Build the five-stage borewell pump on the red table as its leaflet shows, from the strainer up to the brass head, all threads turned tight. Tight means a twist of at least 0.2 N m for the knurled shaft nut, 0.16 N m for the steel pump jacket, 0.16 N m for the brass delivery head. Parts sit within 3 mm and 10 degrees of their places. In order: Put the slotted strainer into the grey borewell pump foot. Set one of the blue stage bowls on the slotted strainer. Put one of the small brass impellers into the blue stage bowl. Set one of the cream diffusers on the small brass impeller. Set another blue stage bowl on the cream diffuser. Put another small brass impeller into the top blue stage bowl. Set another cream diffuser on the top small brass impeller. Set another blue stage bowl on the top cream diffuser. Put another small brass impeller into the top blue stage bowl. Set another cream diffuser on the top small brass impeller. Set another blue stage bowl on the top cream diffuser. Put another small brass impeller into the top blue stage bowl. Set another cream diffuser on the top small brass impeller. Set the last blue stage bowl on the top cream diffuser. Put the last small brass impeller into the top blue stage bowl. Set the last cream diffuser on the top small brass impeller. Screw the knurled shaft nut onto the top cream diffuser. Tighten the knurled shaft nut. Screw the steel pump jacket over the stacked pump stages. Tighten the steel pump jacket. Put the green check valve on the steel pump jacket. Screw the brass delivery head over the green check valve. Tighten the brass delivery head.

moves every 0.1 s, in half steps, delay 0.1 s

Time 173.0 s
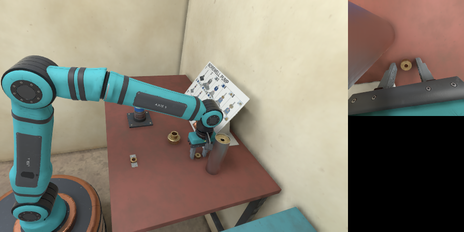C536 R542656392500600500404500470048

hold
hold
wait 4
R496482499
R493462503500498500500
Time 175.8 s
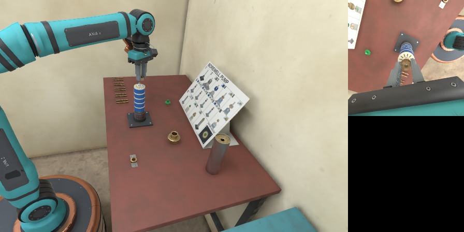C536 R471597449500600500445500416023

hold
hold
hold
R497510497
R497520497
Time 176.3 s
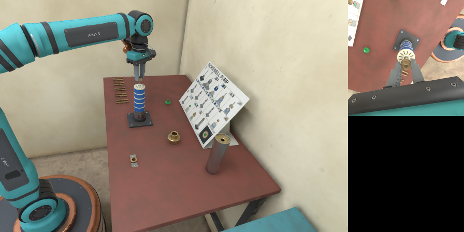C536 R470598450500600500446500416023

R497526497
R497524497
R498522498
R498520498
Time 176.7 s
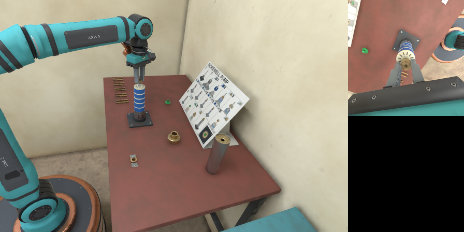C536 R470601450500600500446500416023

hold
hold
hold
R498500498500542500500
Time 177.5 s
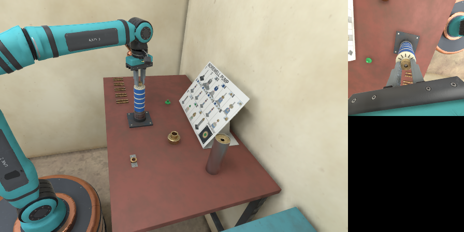C536 R470604450500600500421500438022

R498500498500646500500
R497500497500646500500
R497500497500646500500
R497500497500648500500
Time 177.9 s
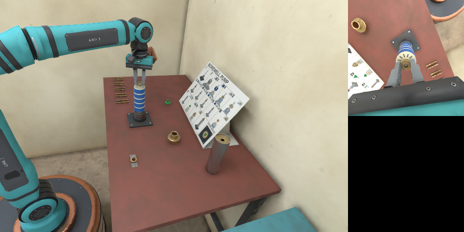C536 R470604450500600500401500511022

R497500497500648500500
R497500497500648500500
R497500497500646500500
R497500497500646500500
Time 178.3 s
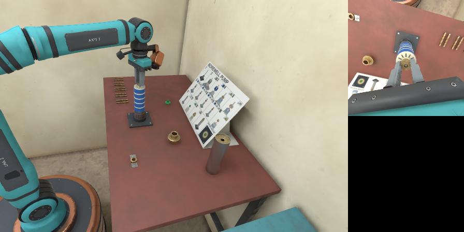C536 R470604450500600500438500578022

R497500497500646500500
R497500497500648500500
R497500497500648502500
R496500499500648502500
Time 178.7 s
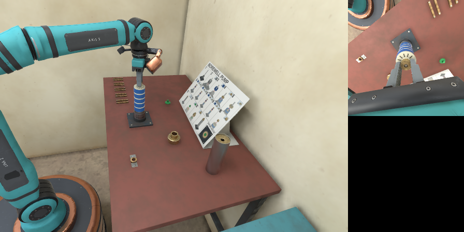C536 R470604450501600500501500600022

R496502499500646502500
R496502499500646500500
R496502499500646500500
R496502499500648500500
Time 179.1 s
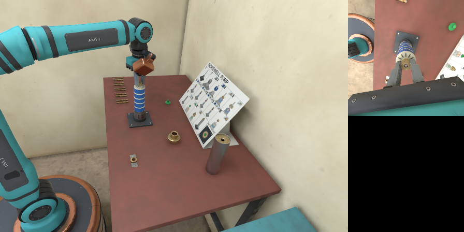C536 R470604450500600500578500562022

R496502499502648500500
R496502499502648500500
R496502499502640500500
R496500499502602500500
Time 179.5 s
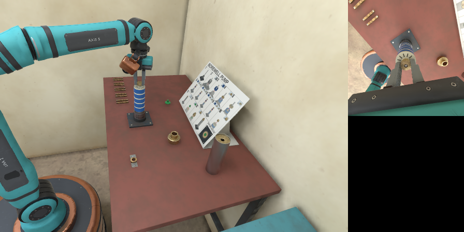C536 R470604450501600500599499488022

R498500500500560500500
hold
hold
hold
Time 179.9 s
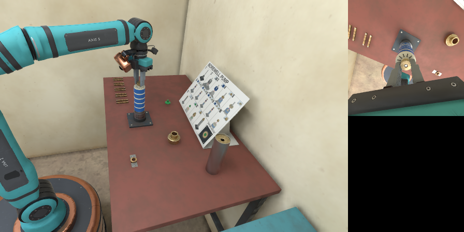C536 R470604450500600500585499447022

hold
R498498498
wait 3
R498498500500500500511
hold
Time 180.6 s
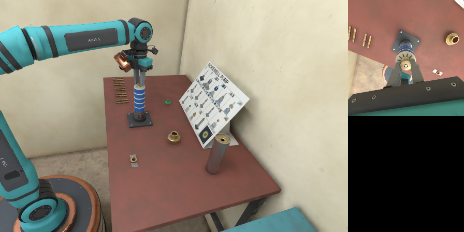C536 R470604450500600500584499446022

R498498500500496500500
R497498497502464500500
R497500497502420500500
R497500497500380500500
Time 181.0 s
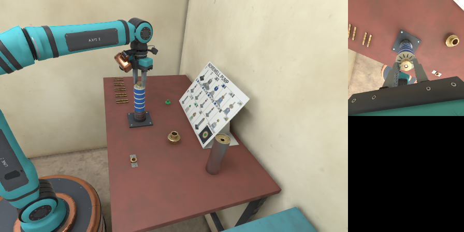C536 R470605450500600500588500453033

R498500498500360500500
R498498500500352500500
R498498500500350500500
R498498498500348500500
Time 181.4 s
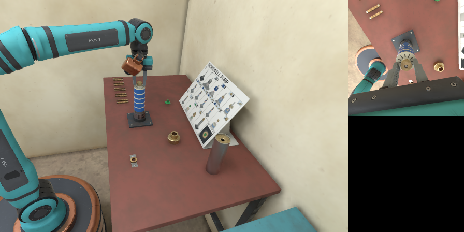C536 R470605450500600500597500524033

R498498498500348500500
R498498498500348500500
R497496497500348498500
R497496497500348498500
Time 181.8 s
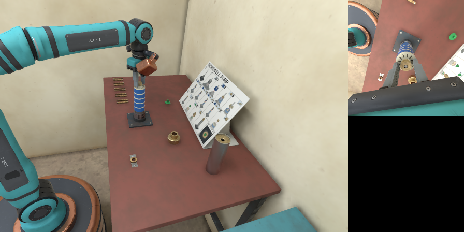C536 R470605450499600500549501587033

R497496497500348498500
R498498498500350500500
R498498500500350500500
R498498498500350500500
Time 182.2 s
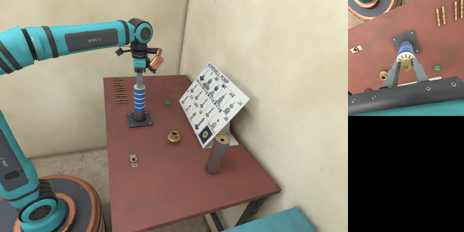C536 R470605450500600500480500598033

R498498498502348500500
R498498498502348500500
R498498498500348500500
R498496498500348500500
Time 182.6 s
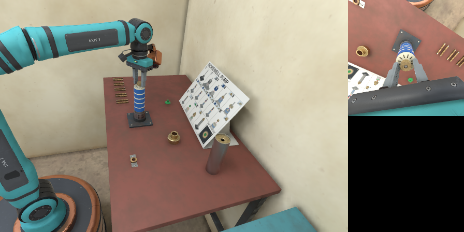C536 R470605450500600500410500544033

R497496497500348500500
R497496497500348500500
R498498498500350500500
R498498500500350500500
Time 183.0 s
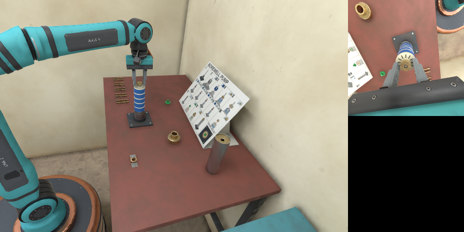C536 R470605450500600500407500464033

R498498500500382500500
R498498500500426500482
R498498498500466500500
hold
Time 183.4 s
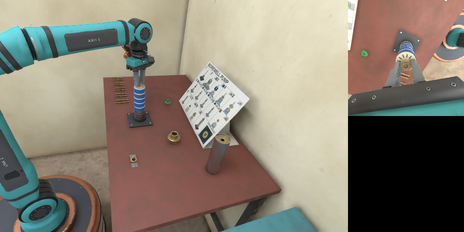C536 R470605450501600500444500417023

hold
hold
hold
R498498498500544500504
R498498498500588500500
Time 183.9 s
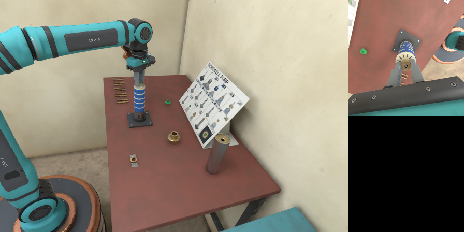C536 R470605450500600500446500416022

R498498498500626500500
R498498498500640500500
R498498498500644500500
R497498497500644500500
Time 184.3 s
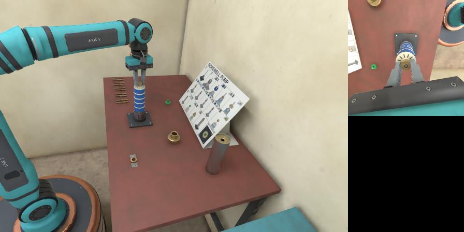C536 R470605450500600500411500455022

R497498497500644500500
R497498497502646500500
R497498497502646500500
R497498497500646500500
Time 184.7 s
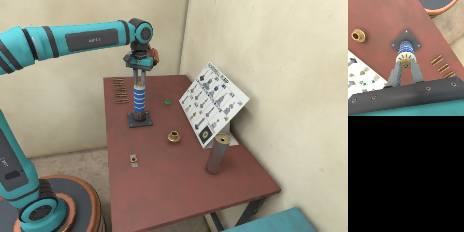C536 R470605450500600500405500531022

R497498497500646500500
R497498497500646500500
R497498497500646500500
R497498497500646500500
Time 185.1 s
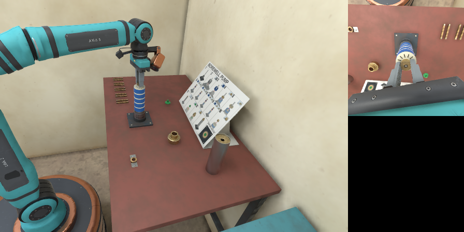C536 R470605450500600500455500589022

R497498497500646500500
R497498497500646500500
R496498499500644500500
R496498499500644500500
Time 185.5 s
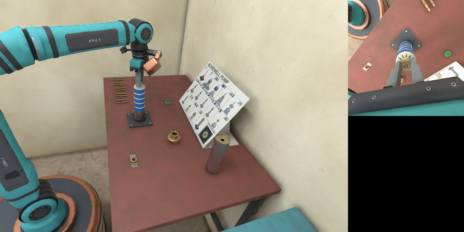C536 R470605450500600500531500595022

R496498499500646500500
R496498499500646500500
R496498499500646500500
R496498499500646500500
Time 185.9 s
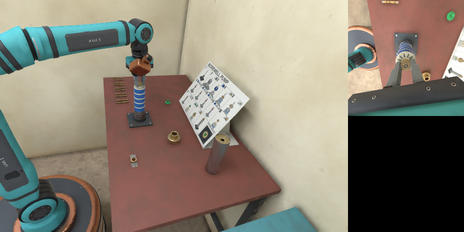C536 R470605450500600500589500545022

R496498499500646500500
R496498499500638500500
R498498500500602500500
hold
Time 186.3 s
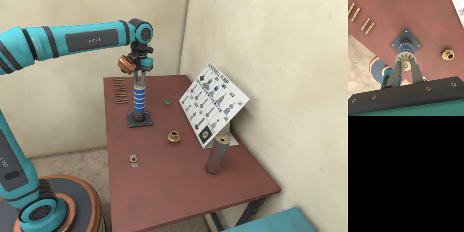C536 R470605450500600500595500469022

R498498500
hold
hold
hold
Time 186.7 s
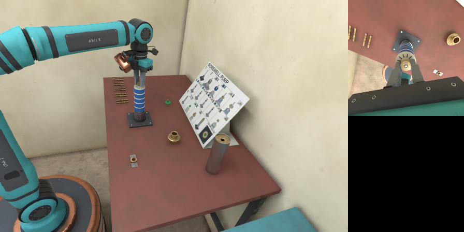C536 R470605450500600500584500446022

R498498500500500500512
hold
hold
hold
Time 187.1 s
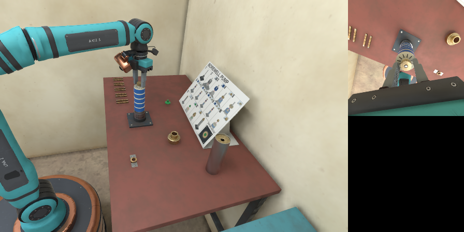C536 R470605450500600500584500446034

R497498497500492498500
R497498497500454498500
R497498497500410500500
R498496498500374500500
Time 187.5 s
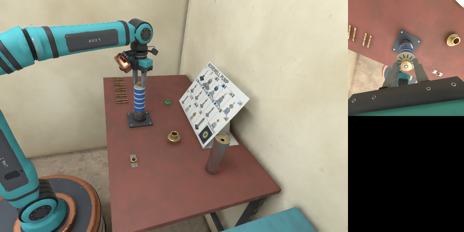C536 R470605450500600500587500450034

R498496498500358500500
R498496498500352500500
R498498498500350500500
R498498500500348500500
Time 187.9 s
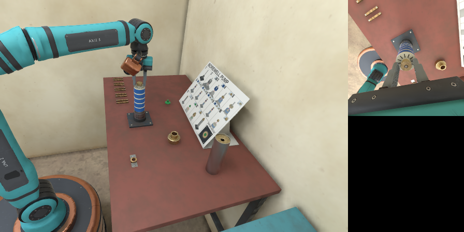C536 R470605450500600500598500518034

R498498500500348500500
R498498498500348498500
R497498497500348498500
R497498497502348500500
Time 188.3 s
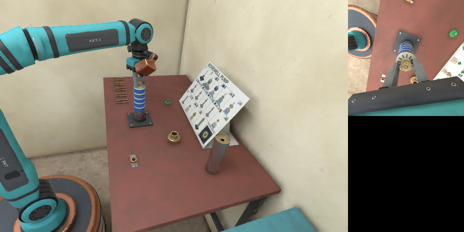C536 R470605450500600500554501584034

R497496497500348500500
R498496498500350500500
R498498498500350500500
R498498498502350500500
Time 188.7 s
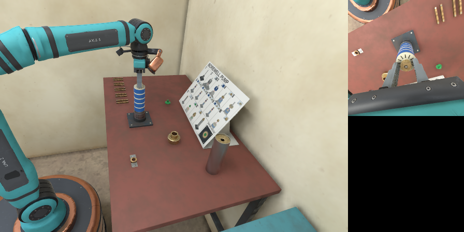C536 R470605450500600500486500599034

R498498498502348500500
R498498498502348500500
R498496498500348500500
R498498498500348500500
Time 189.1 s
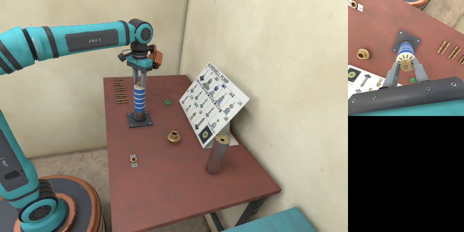C536 R470605450500600500413500549034

R498498500500348500500
R498498500500348500500
R497496497500350500500
R497496497500354500500
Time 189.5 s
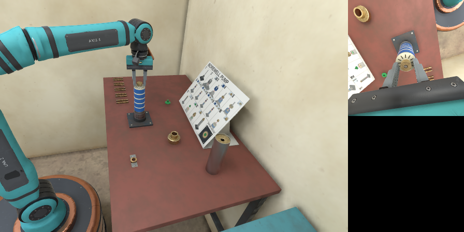C536 R470605450500600500405500470034

R498496498500390500500
R498498498500434500481
hold
hold
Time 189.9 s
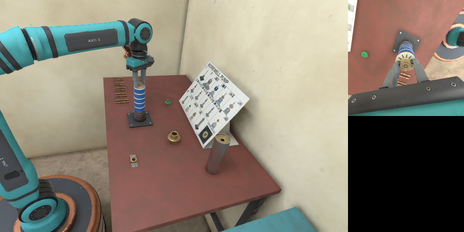C536 R470605450501600500443500418034

hold
hold
hold
R498498498500544500504
R498498498502588500500
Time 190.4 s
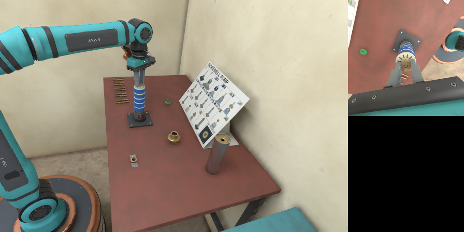C536 R470605450501600500446500416022

R497498497502624500500
R497498497502638500500
R497498497502644500500
R497498497500646500500
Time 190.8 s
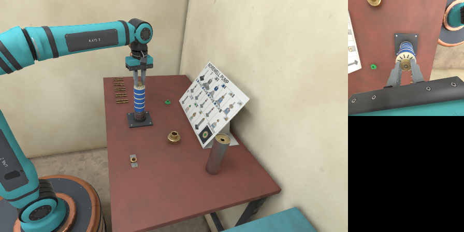C536 R470605450500600500411500455022

R497498497500646500500
R497498497500646500500
R497498497500646500500
R497498497500646500500
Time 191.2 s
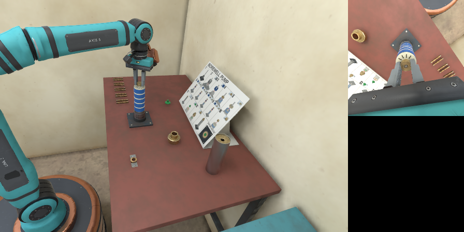C536 R470605450500600500405500531022

R497498497500646500500
R497498497500646500500
R497498497500646500500
R497498497500644500500
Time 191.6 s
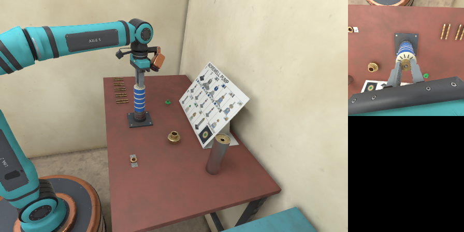C536 R470605450500600500455500589022

R497498497500644500500
R497498497500646500500
R497498497500646500500
R496498499500646500500
